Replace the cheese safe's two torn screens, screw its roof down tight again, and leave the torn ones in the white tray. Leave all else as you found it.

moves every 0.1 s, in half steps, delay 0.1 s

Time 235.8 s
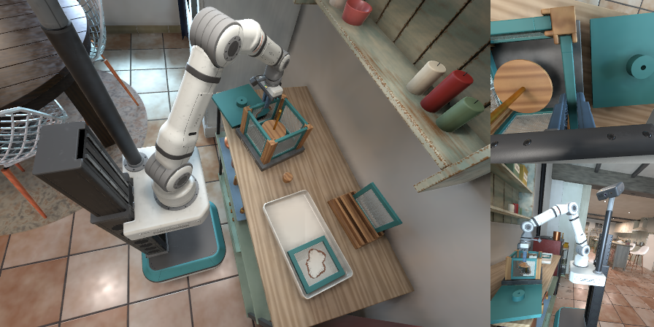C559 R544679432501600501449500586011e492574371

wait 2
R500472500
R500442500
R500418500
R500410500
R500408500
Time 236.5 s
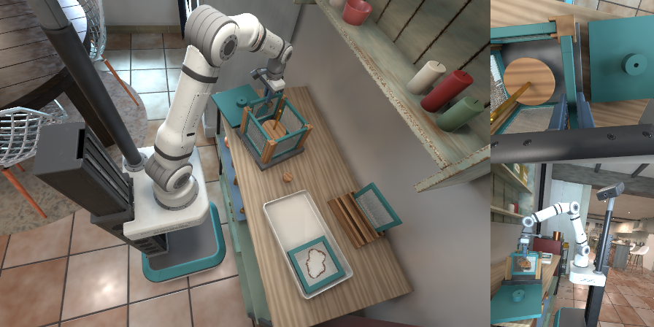C559 R544669432502600501449500586011e490572368

R499408498
R500408500
R499408498
R502416489503502501500
R505422475506508498500
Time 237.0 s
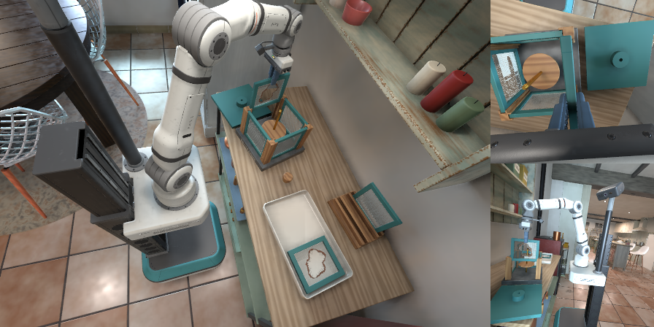C559 R544644432502600501449500586011e485568362

R513428451512518497500
R519434430516526495500
R522448416518530495500
R522464409518532495500
R525478407517532493500
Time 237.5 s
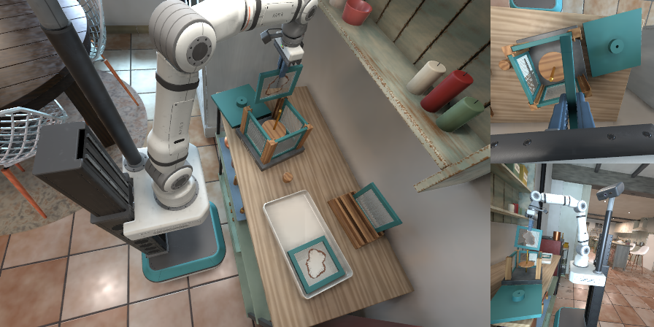C559 R547626417505599512464491593011e477563348

R527486406517532493500
R528496408518532495500
R528506408518534495500
R529514405517534493500
R527520403517532493500
